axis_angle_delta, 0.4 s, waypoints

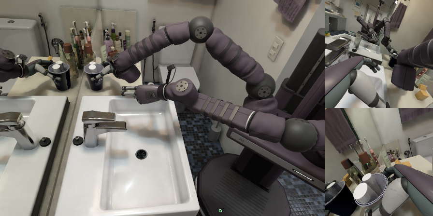R 362 -917 90, 49 -70 -52, -82 -57 0, 84, tips 16 -6 140, 21 94 140, 4 93 140, -13 88 136, -28 91 121. L 370 -612 172, -41 -74 -53, -88 48 0, 104, tips 15 17 140, 24 -102 140, 6 -102 140, -9 -33 70, -22 -32 62. Camera 920 -122 741, -62 -40 -68, -61 78 10

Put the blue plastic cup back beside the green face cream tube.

right position: 0.0 0.0 -0.1; gripper: 8.9; thumb: 0.0 -0.4 0.0; index: 0.0 0.3 0.0; middle: 0.0 0.3 0.0; ring: 0.0 0.3 0.0; little: 0.0 0.4 0.0
left position: 0.0 0.0 0.0; gripper: 10.5; thumb: 0.0 0.0 0.0; index: 0.0 -0.1 0.0; middle: 0.0 0.0 0.0; ring: 0.0 0.0 0.0; little: 0.0 0.0 0.0
